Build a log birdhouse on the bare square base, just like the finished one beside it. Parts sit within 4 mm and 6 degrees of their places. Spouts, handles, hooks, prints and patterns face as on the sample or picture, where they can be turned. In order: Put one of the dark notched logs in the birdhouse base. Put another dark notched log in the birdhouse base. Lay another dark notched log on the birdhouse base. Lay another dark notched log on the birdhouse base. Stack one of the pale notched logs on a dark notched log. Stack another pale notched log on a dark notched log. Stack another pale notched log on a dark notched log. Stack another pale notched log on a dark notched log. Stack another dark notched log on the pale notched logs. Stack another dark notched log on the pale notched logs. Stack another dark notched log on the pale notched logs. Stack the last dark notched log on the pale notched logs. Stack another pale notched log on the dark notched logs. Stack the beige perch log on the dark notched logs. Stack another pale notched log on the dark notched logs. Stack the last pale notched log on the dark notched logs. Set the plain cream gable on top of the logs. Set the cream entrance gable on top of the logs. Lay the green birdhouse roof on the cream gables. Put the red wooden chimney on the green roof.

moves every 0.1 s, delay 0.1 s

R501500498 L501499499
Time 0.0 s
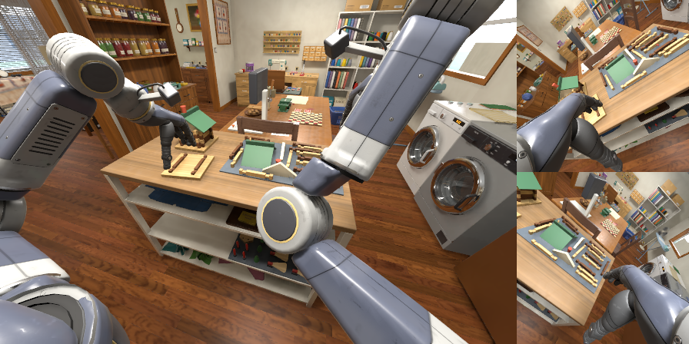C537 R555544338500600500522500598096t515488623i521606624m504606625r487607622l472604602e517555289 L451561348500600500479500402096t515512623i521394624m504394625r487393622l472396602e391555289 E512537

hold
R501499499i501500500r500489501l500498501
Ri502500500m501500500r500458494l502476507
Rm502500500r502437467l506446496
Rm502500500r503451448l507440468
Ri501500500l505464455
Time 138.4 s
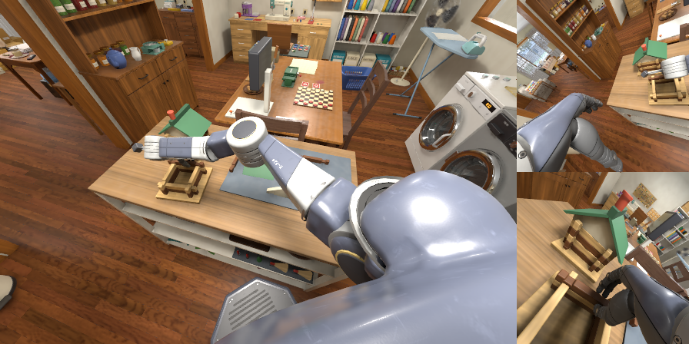C552 R429639373501600506513494599020t515529625i524565625m506564625r490543556l478542551e499569323 L385555288500600500547500412096t515512623i521394624m504394625r487393622l472396602e376557213 E472551

R502498499r500498506l501498505
R502493499i500501500r500500505l500498504
R502486500r500500503l501498505
R507477500r500500502l500499504
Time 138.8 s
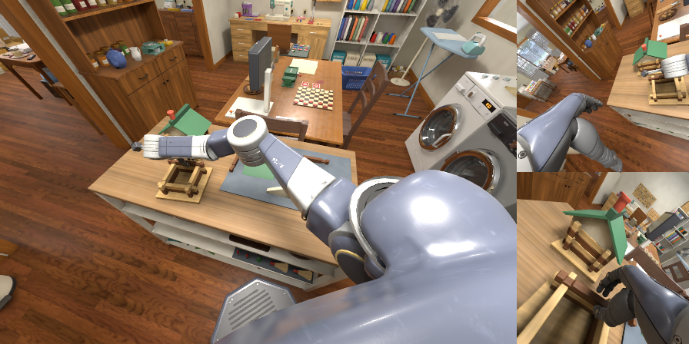C552 R429638373501600506513494599022t514528624i524565625m506566625r490541561l478540555e500568324 L385555288500600500547500412096t515512623i521394624m504394625r487393622l472396602e376557213 E472551

R515472501r500500502l501500504e515479512
R528473503r500500502l500500502e527478518 Le501500501
R540479504r500500502e538484522
R549487506500501500500e543486520
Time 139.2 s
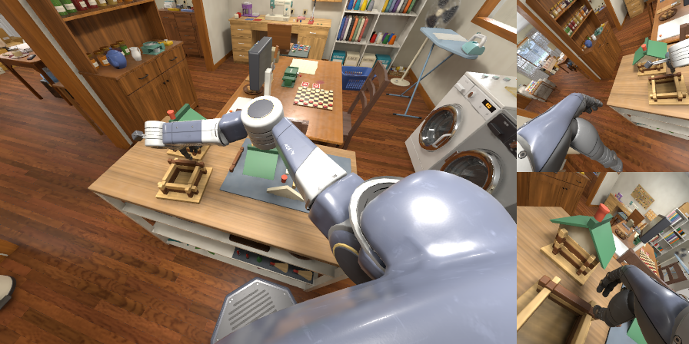C552 R435627374501600507513493599023t514528624i524566625m506566625r490541564l479539559e508560329 L385555288500600500547500412096t515512623i521394624m504394625r487393622l472396602e376557213 E472551

R552491507500502500500r500499501
R554498506r500499501
R553498506500502500500e547492509
R554499506e547491505
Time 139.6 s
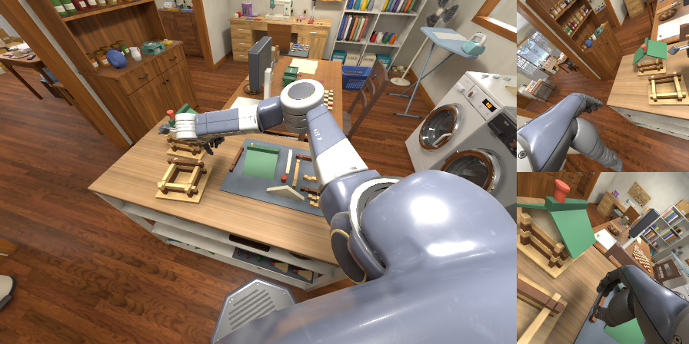C552 R457623377501600507514493599023t514528624i524566625m506566625r490540565l478539559e529554337 L384555288500600500547500412096t515512623i521394624m504394625r487393622l472396602e376557212 E472551

R554499506499502500500e546493502
R553500507499502500500e545495499
R553500507500502500500e543495496
R554500506e545493492
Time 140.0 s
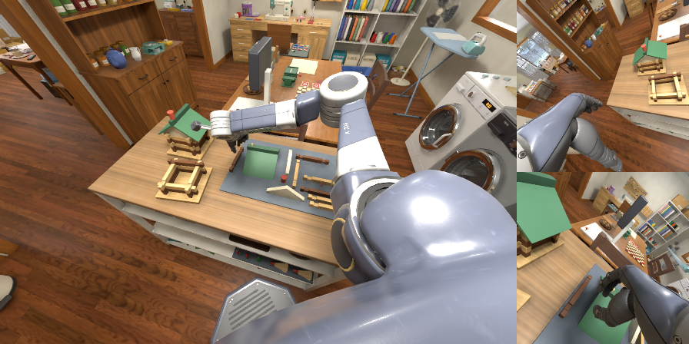C552 R483624380501600506518493598023t514528624i524566625m506566625r490540566l478539559e550551338 L384555288500600500547500412096t515512623i521394624m504394625r487393622l472396602e375557212 E472551

R554499506500502499500e544493489
R553499506e540495487
R553499506500502500500e540495484
R553500506e540495481
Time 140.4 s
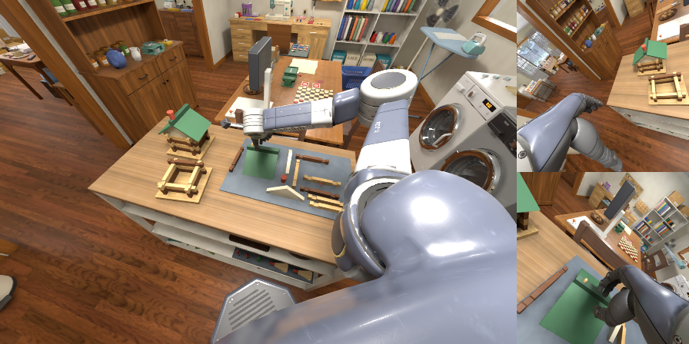C552 R506624383502600507520493598023t514528624i524566625m506566625r490540566l478539559e570548333 L384555288500600500547500412096t515512623i521394624m504394625r487393622l472396602e375557212 E472551

R553500507500502500500e537494479
R553500507e533495478
R553500506500502500500e532496476
R553501506e529498476
